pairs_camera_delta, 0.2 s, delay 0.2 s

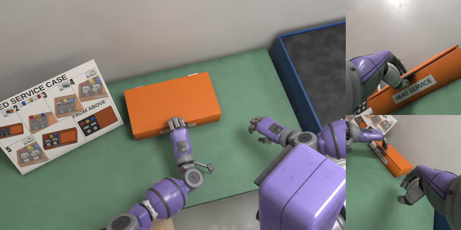R 301 71 1287, -15 23 96, -66 -75 8, 27, tips 15 26 124, 21 68 125, 4 68 125, -13 68 122. L 20 37 1326, -19 -48 86, 16 84 51, 21, tips 15 -29 124, 21 -64 125, 4 -65 125, -13 -66 122. Base. Camera 1300, -3 -41 -91

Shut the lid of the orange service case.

R: position x=+0 y=+0 z=+0 grip=-1 thumb thumb_x=+1 thumb_y=+0 thumb_z=+0 index index_x=+0 index_y=+0 index_z=+0 middle middle_x=+0 middle_y=+0 middle_z=+0 ring ring_x=+0 ring_y=+0 ring_z=+0 | L: position x=+0 y=+2 z=+3 rotation rx=-0.1 ry=+0.0 rz=+0.0 grip=+1 thumb thumb_x=+0 thumb_y=+0 thumb_z=+0 index index_x=+0 index_y=+0 index_z=+0 middle middle_x=+0 middle_y=+0 middle_z=+0 | base forward=+0 left=+0 turn_left=+0.0
